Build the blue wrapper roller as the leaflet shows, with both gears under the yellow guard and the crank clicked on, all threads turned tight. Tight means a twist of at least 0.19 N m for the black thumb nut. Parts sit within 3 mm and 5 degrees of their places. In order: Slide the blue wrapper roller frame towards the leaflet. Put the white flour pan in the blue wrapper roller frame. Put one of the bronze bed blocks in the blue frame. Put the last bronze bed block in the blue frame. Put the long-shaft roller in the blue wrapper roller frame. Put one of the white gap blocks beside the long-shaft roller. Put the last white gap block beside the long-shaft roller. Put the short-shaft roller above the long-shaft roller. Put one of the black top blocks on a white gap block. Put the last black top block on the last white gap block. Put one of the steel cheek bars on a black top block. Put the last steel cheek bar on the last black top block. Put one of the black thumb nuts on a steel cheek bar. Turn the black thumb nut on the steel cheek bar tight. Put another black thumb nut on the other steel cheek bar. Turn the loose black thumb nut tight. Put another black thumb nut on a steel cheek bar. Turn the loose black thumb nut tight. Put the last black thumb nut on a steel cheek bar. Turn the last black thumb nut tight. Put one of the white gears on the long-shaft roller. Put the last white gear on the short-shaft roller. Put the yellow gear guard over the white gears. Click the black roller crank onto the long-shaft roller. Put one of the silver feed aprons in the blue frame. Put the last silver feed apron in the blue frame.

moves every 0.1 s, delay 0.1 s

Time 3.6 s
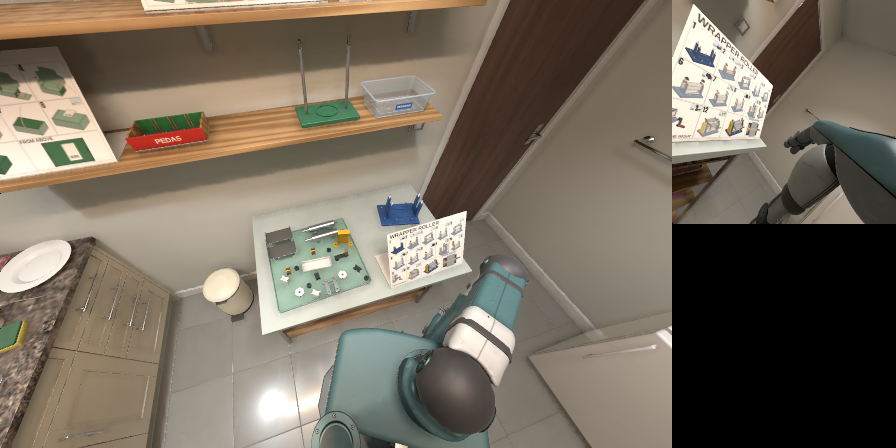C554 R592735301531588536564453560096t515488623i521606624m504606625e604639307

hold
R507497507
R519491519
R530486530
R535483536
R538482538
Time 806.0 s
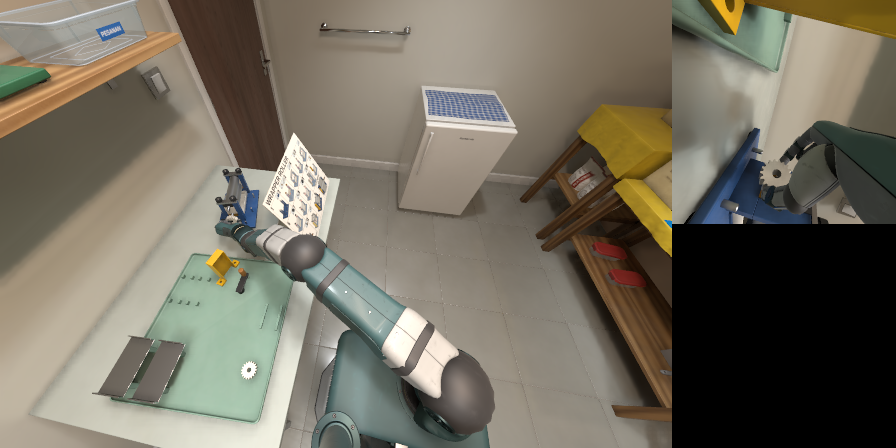C554 R389687385481545587402484486021t517520624i515569625m507545562e481609301

hold
hold
hold
R498498502502499498500
R497497503503499496500
R498498502502499497500
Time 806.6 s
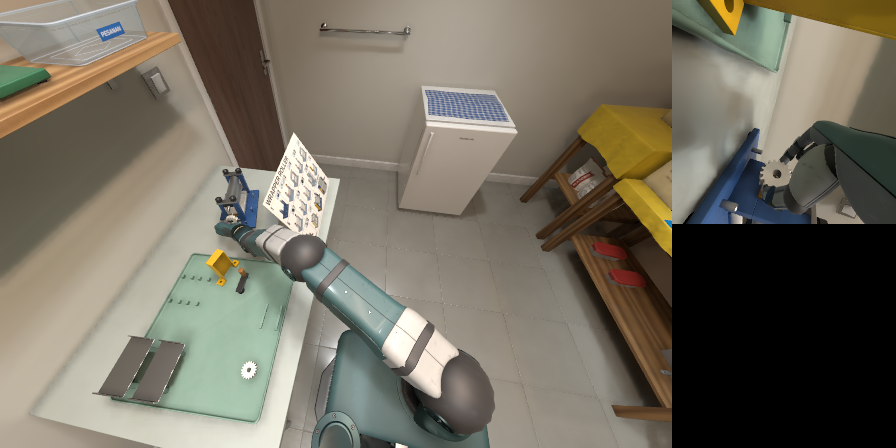C554 R389686386481544588402485486021t516521624i515570625m507545562e481609301

hold
R500500500
hold
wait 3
R500500500501500499500
R500501501501500498500t499516497
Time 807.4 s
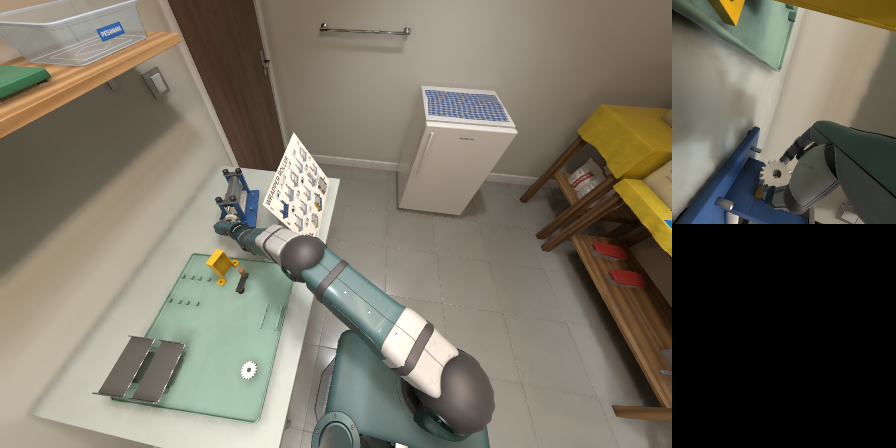C554 R388686386481543588402488485021t516521624i515570625m507545562e481610301

R500501502500500498500
R500500504500500498500
R500499506500500498500
R499500506500500498500
R499500506501500498500
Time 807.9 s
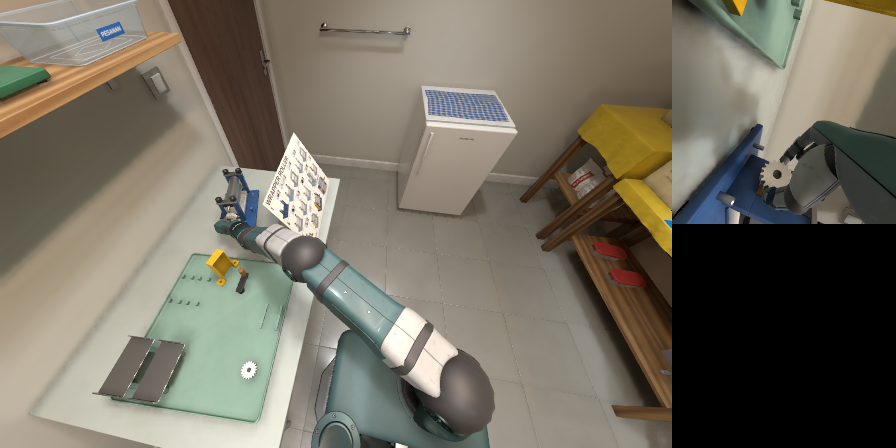C554 R388686388483543588402492484021t515520624i515569625m507545562e481611302

R499499506501500498500
R499499506500500498500
R499500505500500498500
R499500504
hold
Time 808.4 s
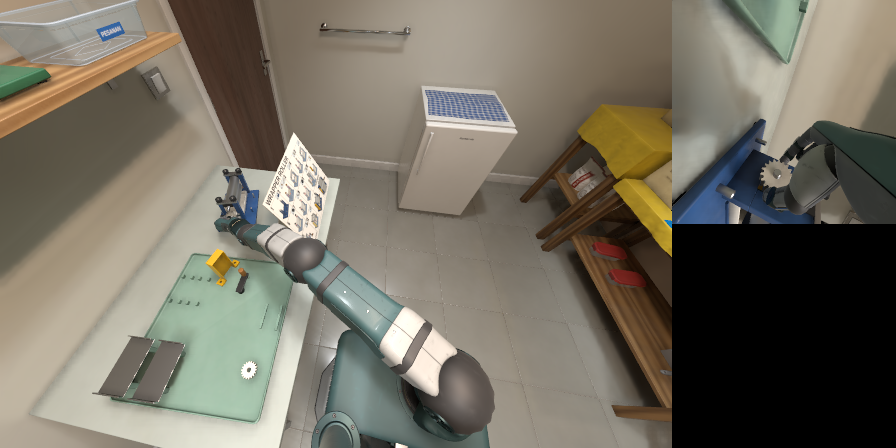C554 R387686391484543589401496484021t515520624i515569625m507545562e481614302

R500499501
hold
hold
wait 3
Rt501508499i501492499
Rt500499500i500499500
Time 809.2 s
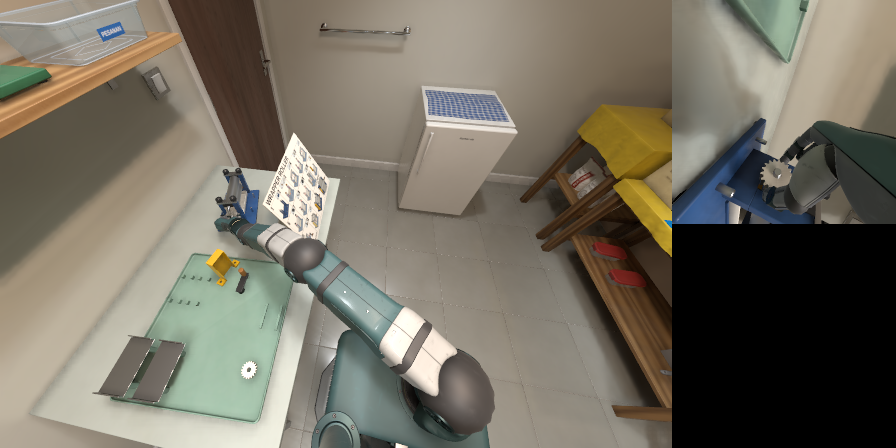C554 R387686391484543589401496484021t515521624i515570625m507545562e481614303

Rt500498500i500502500
Rt499496500i500504500
Rt499491500i500512500m500499503
Rt500491500i500512500m500499506
R499500499t500495500i500508500m500500507
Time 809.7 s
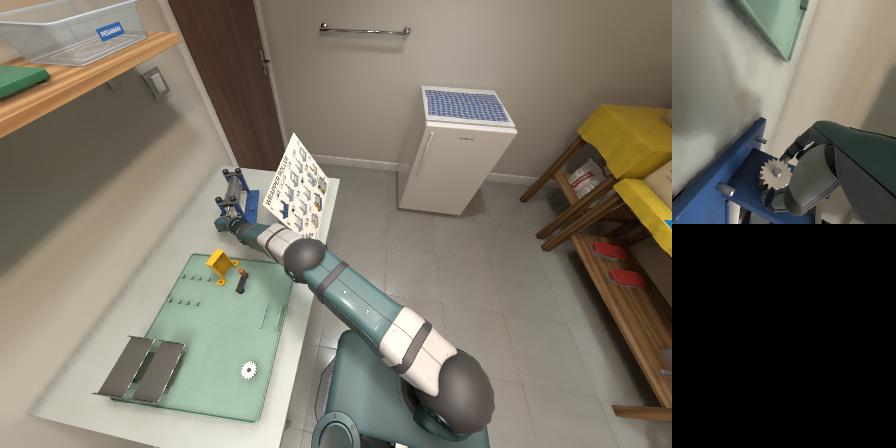C554 R387686391484543589401496484029t515516625i515575626m507544563e481615303

Ri500502500m500500506
Rm500500506
hold
hold
hold
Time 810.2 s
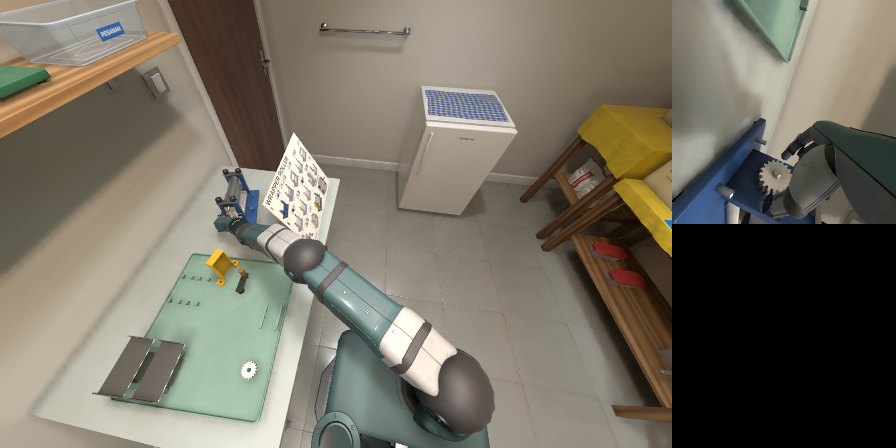C554 R387686391484543589401496484037t515511625i515582626m507543573e481615302

Rm500500501
hold
R501499500
R502499501
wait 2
R500500500
R501499498i500501500
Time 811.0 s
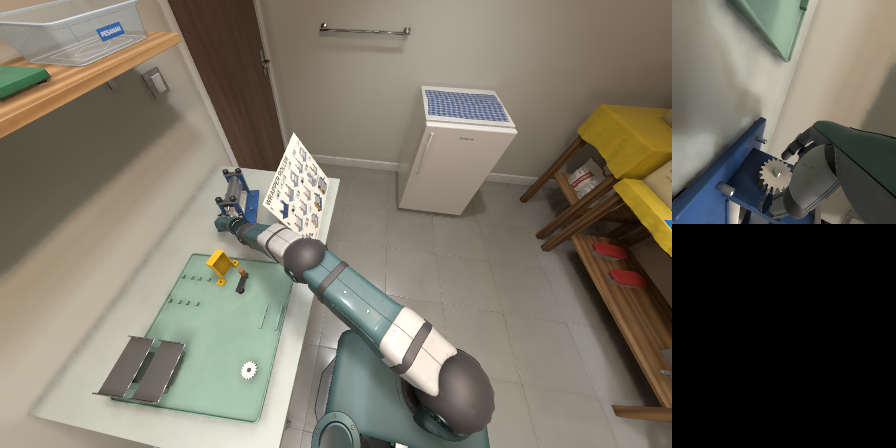C554 R387686392484543589401496484037t515511625i515582626m506543574e481614303

R503496487500499500500
R504489477499498500500
R503471482
R502453492
R502443497499500501500
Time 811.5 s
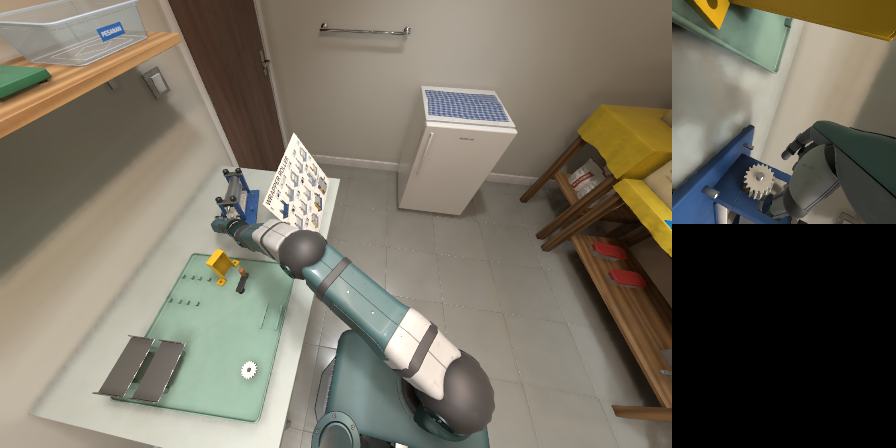C554 R389678385482544588402496483037t515511625i515583626m506543574e481604301

R503445493497501502500
R508460480491502504500
R513478466486503506500
R516494459483504507500
R517503457482505507500
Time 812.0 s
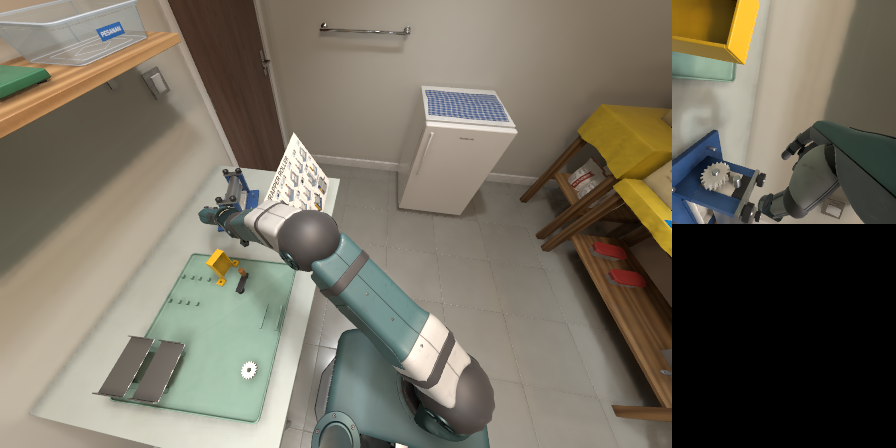C554 R392658374482554582402487487037t515511625i515583626m506543574e486581294

R516508457482505507500
R516508457482505507500
R517508456481505507500
R517508456481506506500
R517509456481506506500
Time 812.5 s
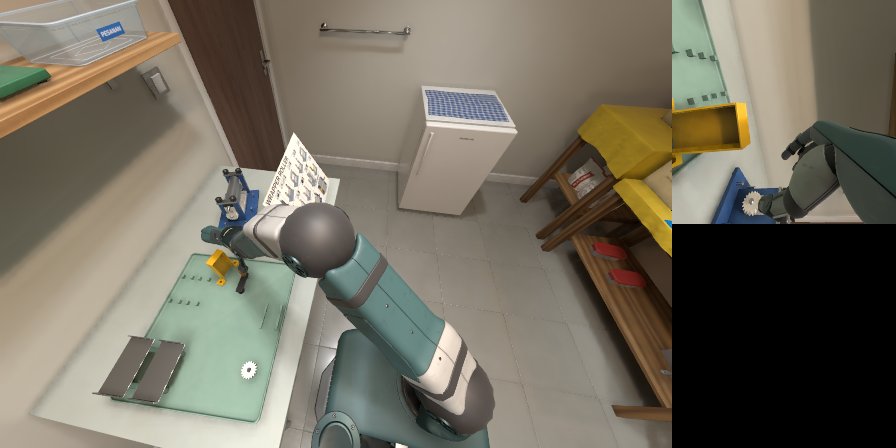C554 R401663351479575563404472502037t515511625i515583626m506543574e491567286

R517509455481506506500
R516509454482506505500
R517509455482506505500
R517509455481506505500
R517509454481507504500
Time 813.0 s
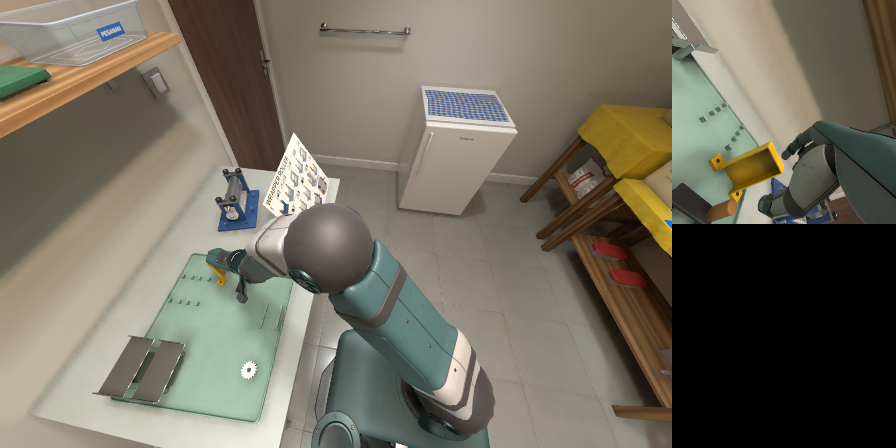C554 R410668327476590538409466522037t515511625i515583626m506543574e495559278

R517510453481506504500
R517510453482506503500
R517510452481506503500
R517510451481507503500
R517510451481507502500
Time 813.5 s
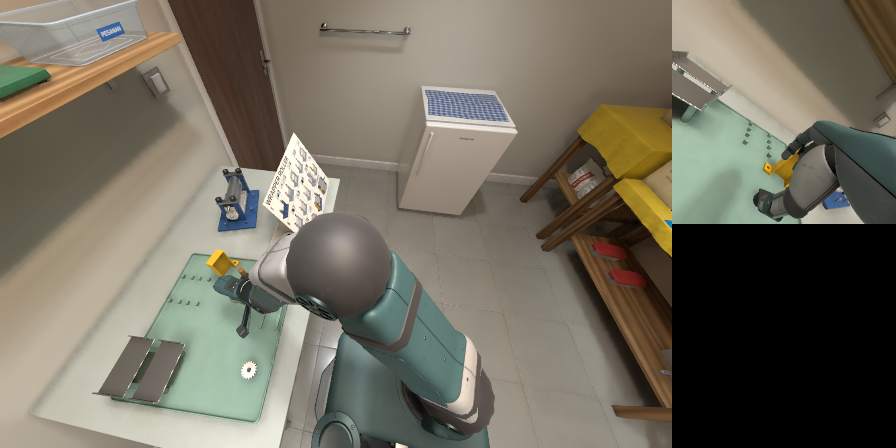C554 R419673301473596509415471544037t515511625i515583626m506543574e498554270

R517510450481506501500
R518511449481506501500
R518511448481506500500
R519511447481506499500
R518513449482506499500
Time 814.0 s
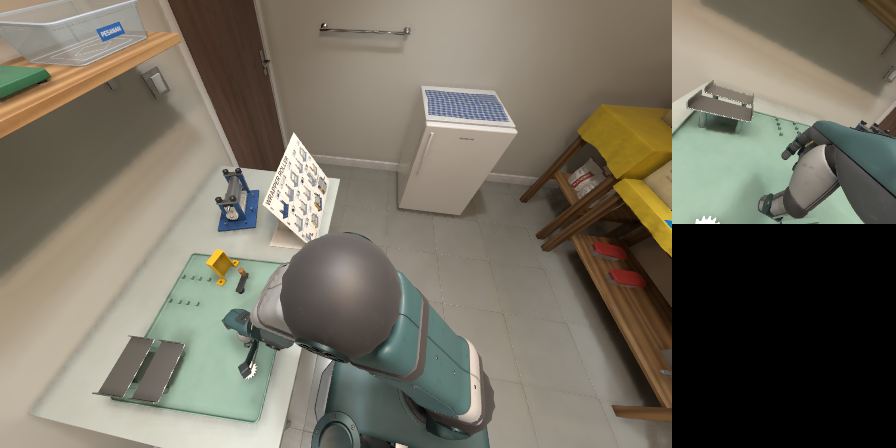C554 R429678275470594481421488561037t515511625i515583626m506543574e498551262

R514520460486504499500
R508529473491502499500
R503532485
R501529494498500500500
R501518498
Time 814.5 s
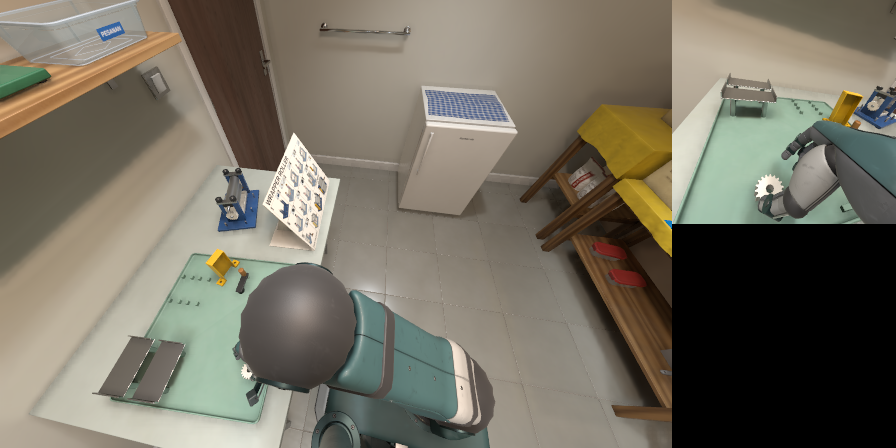C554 R434691259470589466425500566037t515511625i515583626m506543574e489557258

hold
hold
hold
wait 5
R499500500
hold
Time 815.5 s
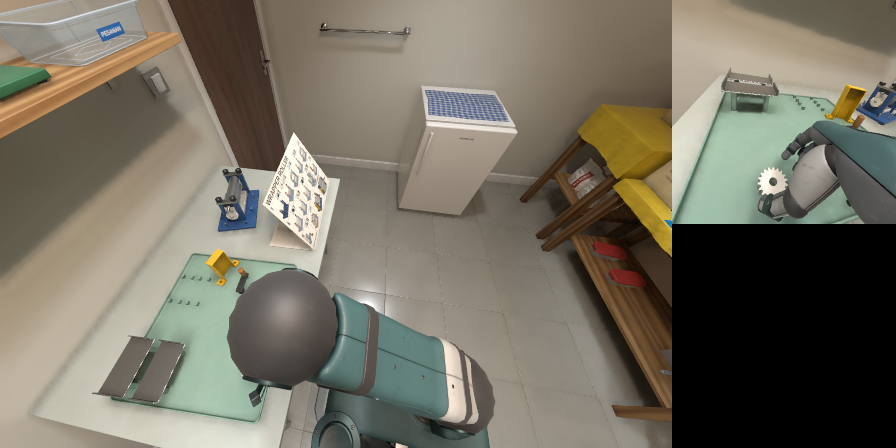C554 R434694259470589466425500566037t515511625i515583626m506543574e485561258

hold
hold
R500512500
R499522499
R499518499
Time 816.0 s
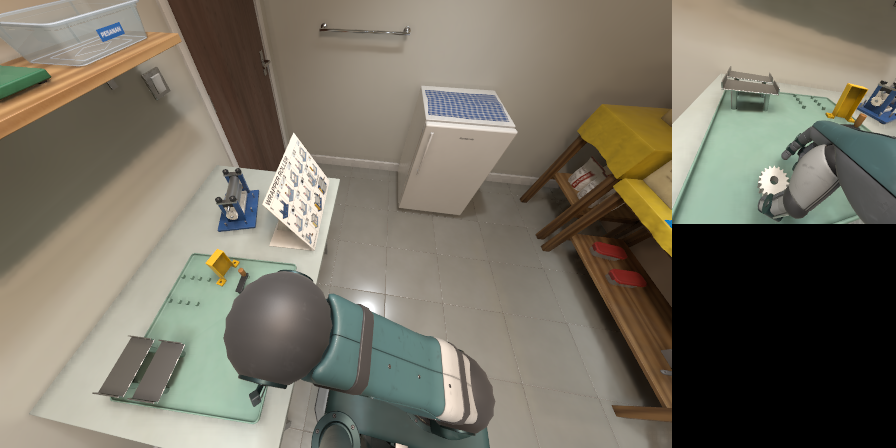C554 R433697259470589466425500566037t515511625i515583626m506543574e483563259

R500506500
hold
R501500500
Rt500505500i500496500
hold
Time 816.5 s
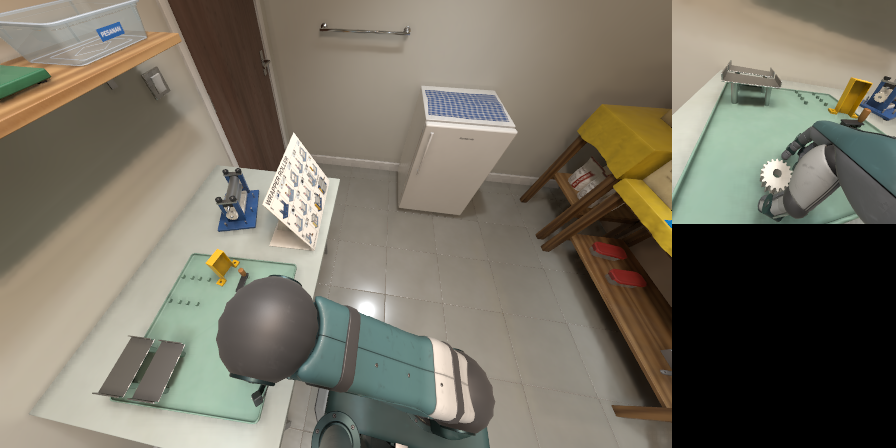C554 R434700259470589466425500566037t515511625i515583626m506543574e480567259

Ri500496500
Rt500504500i500495500
Rt500504500i500495500
Ri500494500
Rt500504500i500494500
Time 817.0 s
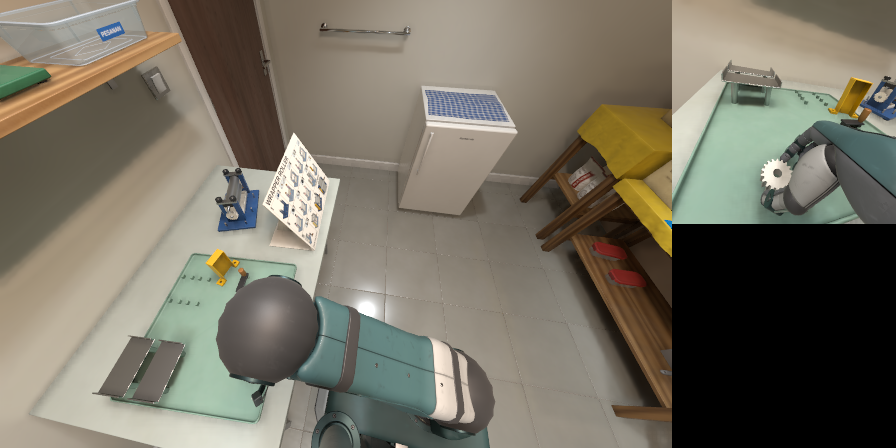C554 R434700259470589466425500566027t515518625i515576626m506543574e480567259

Rt500504500i500494500
Rt500504500i500493500
Rt500503499i500495499
Rt500509498i501490497m500500497
Rt501516497i502485496
Rt501517497i502485496m500500497
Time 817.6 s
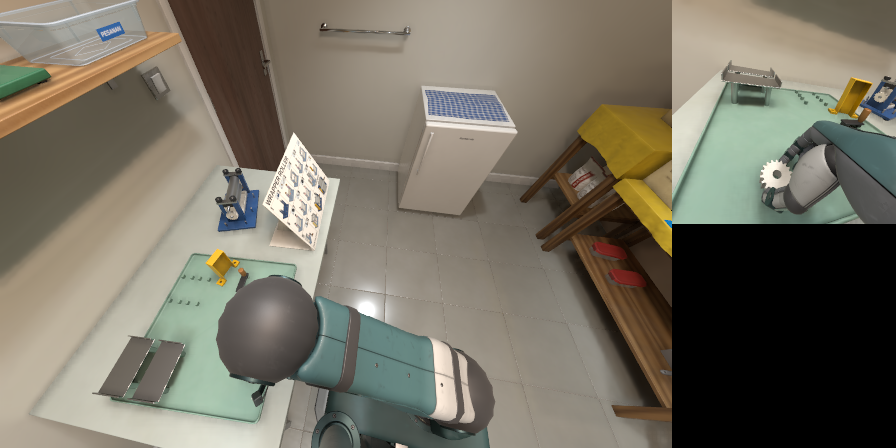C554 R434700259470589466425500566023t515519624i515571626m507543574e480567259

Rt502517496i502485496m500500497
Rm500500497
Ri502484496m500500497
Rm500500497
R500497500
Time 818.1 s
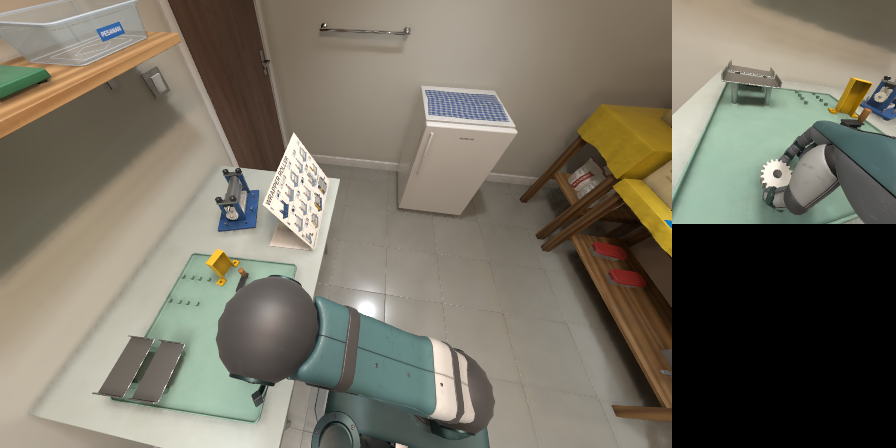C554 R434700259470589466425500566021t515521624i516570625m507544569e480567259

R500483500t501516497m500500497
R500468502
R498457508503499500500m500500497
R494455518506498501500
R489465532511497501500
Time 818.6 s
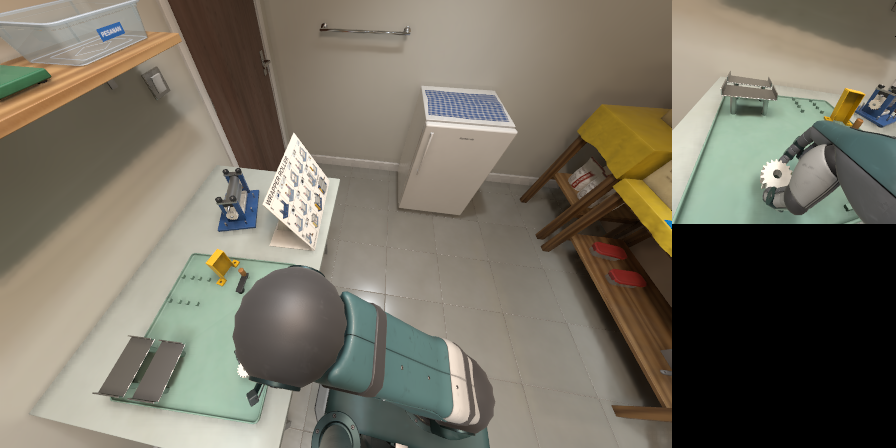C554 R433689260470590467425499566021t515521624i516570625m507544565e489557258

R485478544515496501500t502516497m500501499
R482485550517495501500
R482486551518495501500
R483485552518495501500
R483486552519495500500
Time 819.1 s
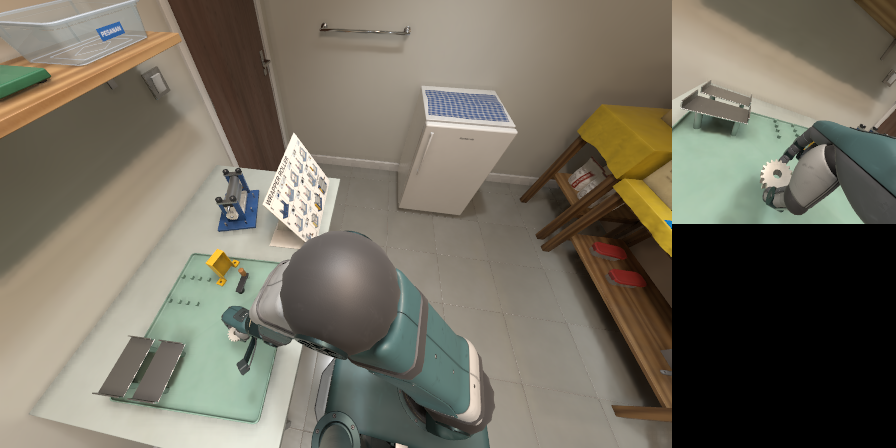C554 R425676282470595488420482557022t515521624i516570625m507545563e498552264

R483487551519494499500
R483487551519494498500
R483486550519495498500
R484487550518495498500
R484487549519495497500
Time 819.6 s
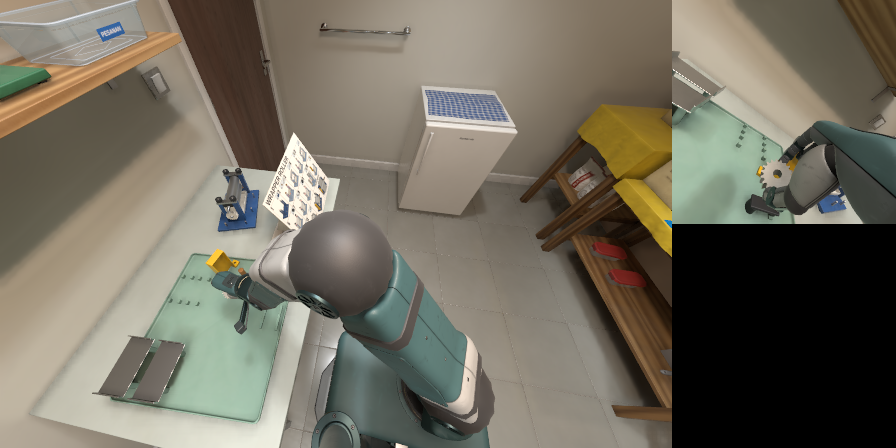C554 R416669309472594517414467540022t515521624i516570625m507545563e498554271

R484488548519494496500
R484488547519495496500
R484488547518495496500
R484488547518495496500
R484488546518495495500
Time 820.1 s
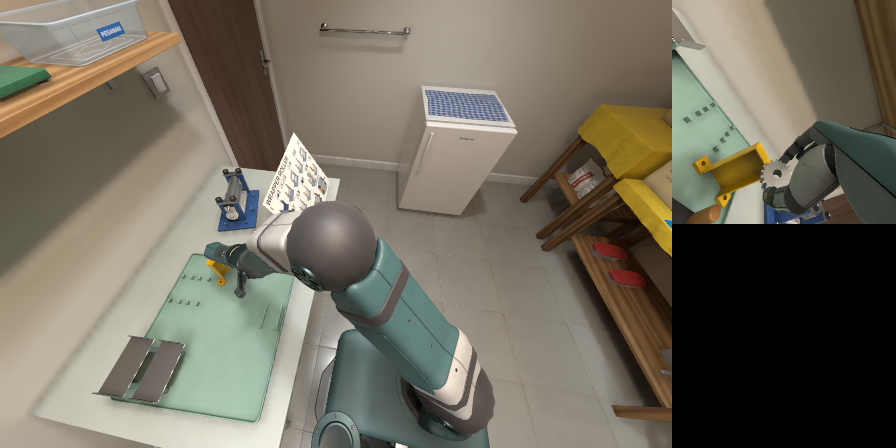C554 R407663335475586544409464519022t515521624i516570625m507545563e495559279

R485489545518495495500
R484489545519496495500
R484489545519496494500
R484490545518496494500
R485490545518496494500
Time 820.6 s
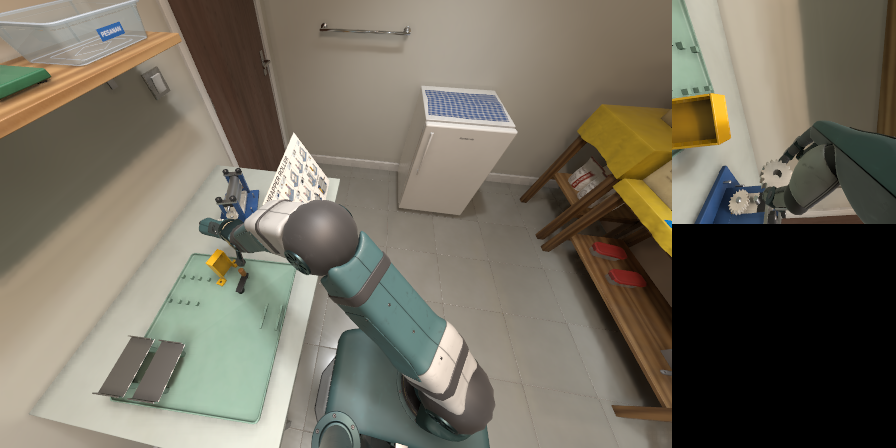C554 R398656359478570568405470500022t515521624i516570625m507545563e492568287

R485491544518497494500
R485500541517497494500
R487511536515497494500
R491524523510498496500
R496531510505499499500t503516497
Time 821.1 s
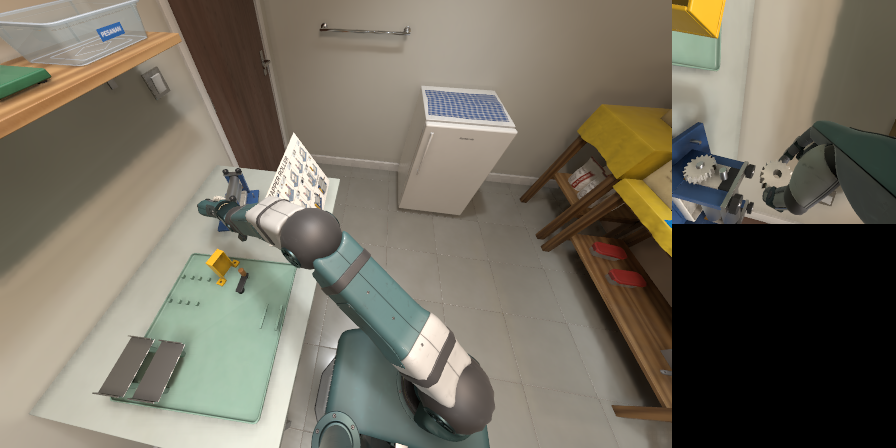C554 R391654382481549585402484488022t515521624i516570625m507545563e487583296

R499535502
R500535500
R500533500
R500529499
R500518499
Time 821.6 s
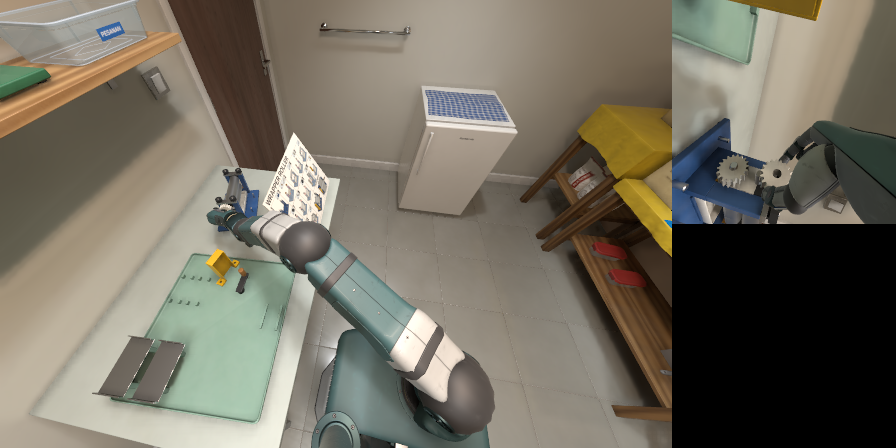C554 R389671385481545587402485487022t517521624i516570625m507545563e483596300

hold
hold
hold
hold
hold
hold
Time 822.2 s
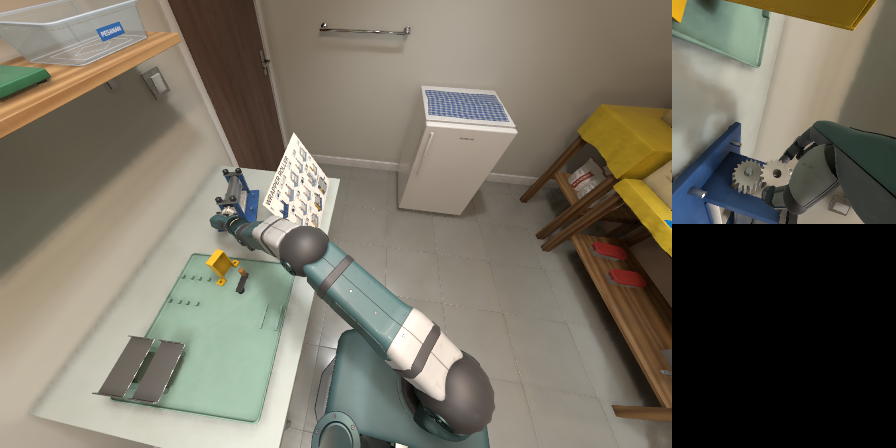C554 R389676385481545587402485486022t517521624i516570625m507545563e482600300

R499499501501500500500
R497499502502499500500
hold
hold
Rt500516497
hold
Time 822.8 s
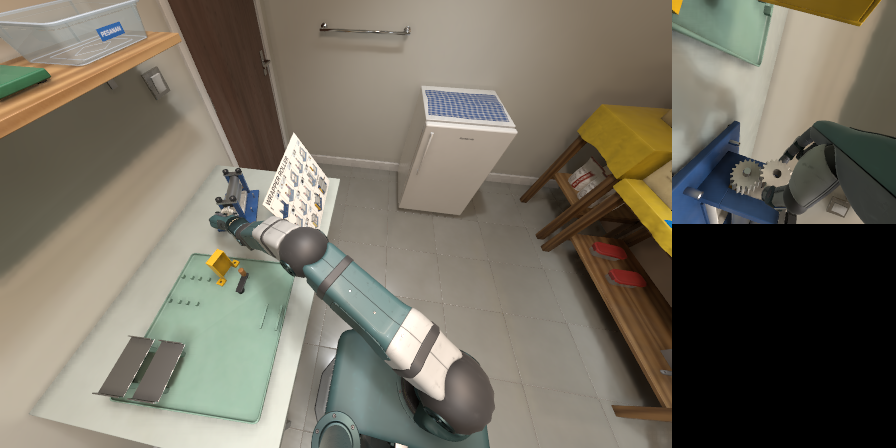C554 R388676386481544588402485486022t517521624i516570625m507545563e482601300

hold
hold
hold
R500500501
R499500503501500500500
R499500505501500499500
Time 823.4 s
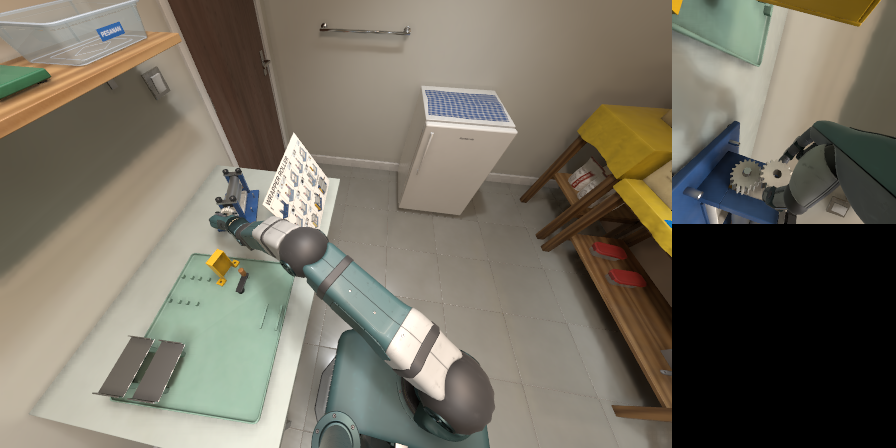C554 R388676386481544588402485486022t515521624i516570625m507545563e482601300

R500500505501500498500
R499499506501500498500
R499500506500500498500
R499499506500500498500
R499499505500500498500
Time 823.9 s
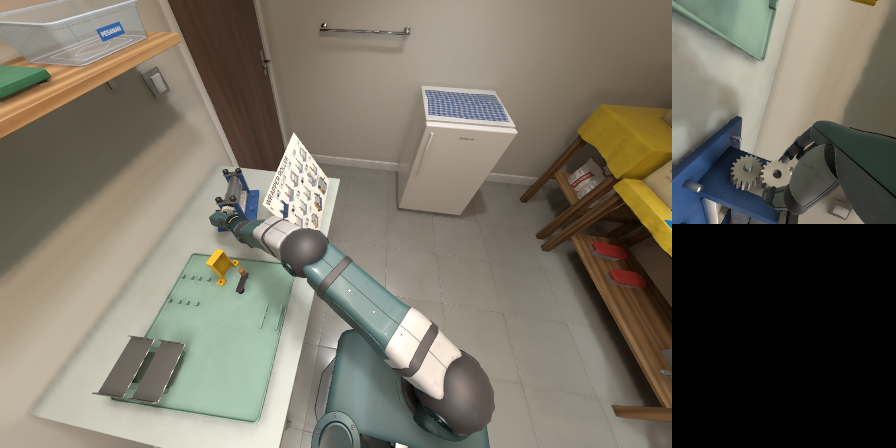C554 R388676389482543588402488486022t515520624i516570625m507545563e482603301

R499499505501500498500
R499500505501500498500
R499500504
R500499502500500499500
hold
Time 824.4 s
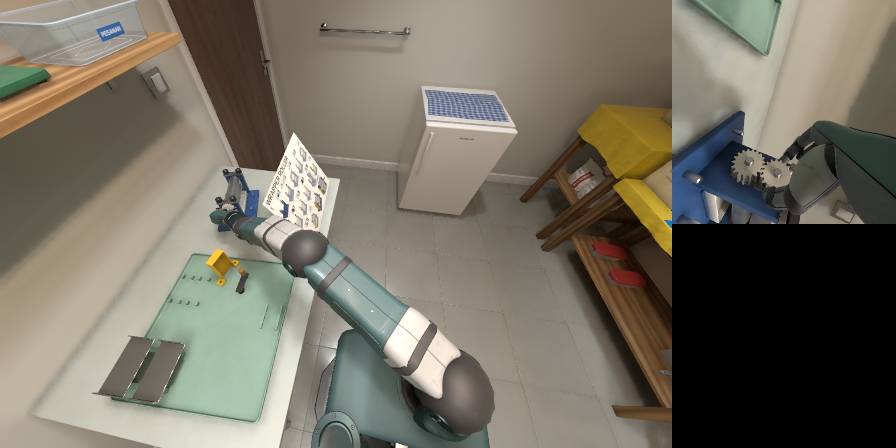C554 R387676391483543589401492485022t516520624i516570625m507545563e482606302

hold
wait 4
Rt500508499i500492499
Rt500499500i500499500
Rt500498500i500502500
Rt500496500i501504500
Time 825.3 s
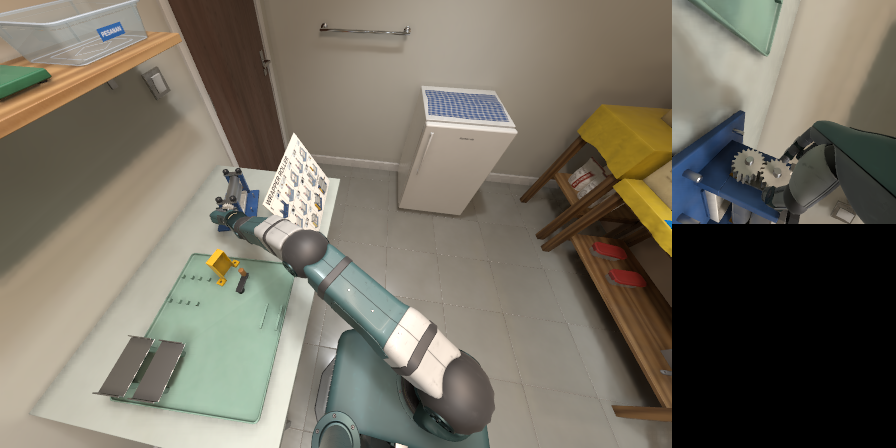C554 R388676391484543589401492485023t516520624i515571626m507545563e482606302

Rt499491500i500511500m500499503
Rm500500506
R499500499t499495500m500500506
Rm500500506
Rm500500505
